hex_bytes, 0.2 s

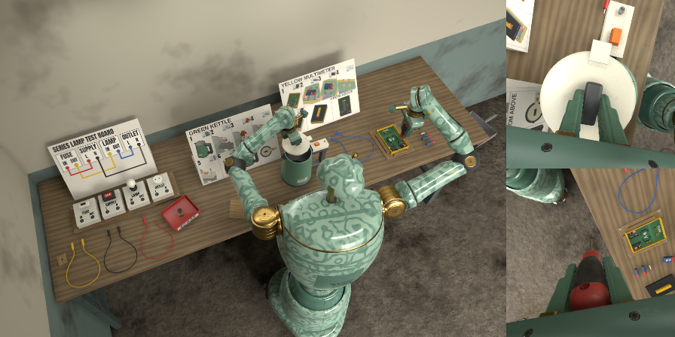R 576 1443 1049, 0 100 0, -14 0 99, 32. L 144 1600 1117, 29 95 10, 34 -1 -94, 19. Base. Camera 1862, -3 85 52, 100 3 0

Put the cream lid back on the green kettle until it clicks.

800800800800800800FFF7FF8C18AA800800800FFC800800800
